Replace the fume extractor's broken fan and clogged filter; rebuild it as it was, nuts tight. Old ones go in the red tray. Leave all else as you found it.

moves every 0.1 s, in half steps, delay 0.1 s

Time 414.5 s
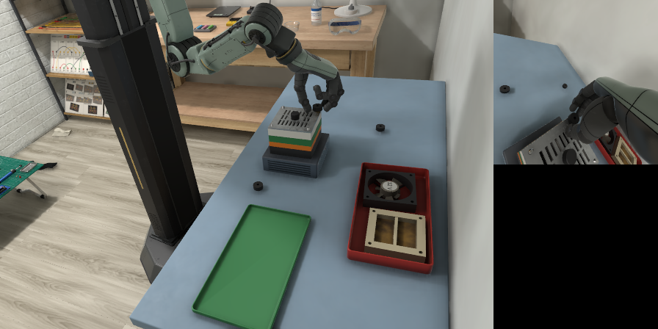C536 R533617467500600499598500519028t519532649i531580650m509580650r487548579e447592515

R502500499503430501500t500506500i500495500m500494500
R500500500503448501500t500506500i500495500
R497500499501474502500t500503499i500499499m500499499
Rt500510497i499497499m499497498r500500498
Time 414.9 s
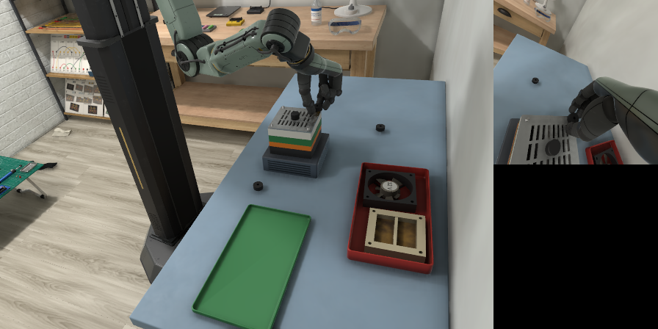C536 R533617466501600500579499561020t520536649i531576650m509575650r487548579e456588504

R501500502t501515495i499494498m499494497r500500496
Rt502521493i498490497m499490496
R501498502500508500500t502526491i498488496m500488495r500500496
R501498502500528500500t502525491r500500497
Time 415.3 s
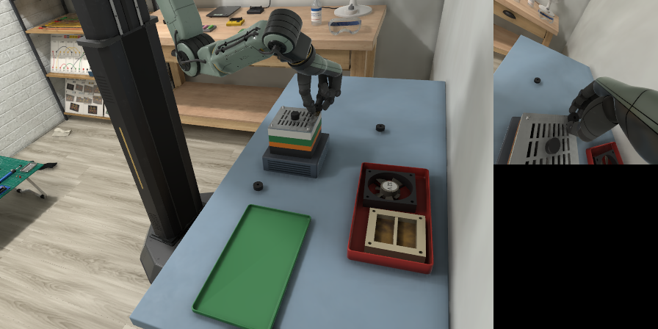C536 R533617466500600500579500561016t520539648i530575649m508574649r487548575e457587503

R501498502500550500500r500500497
R501498502500572500500r500501497
R501498502500582500500t503523492i499491497m499489496r500501497
R501498502500580500500t503522493r500501497
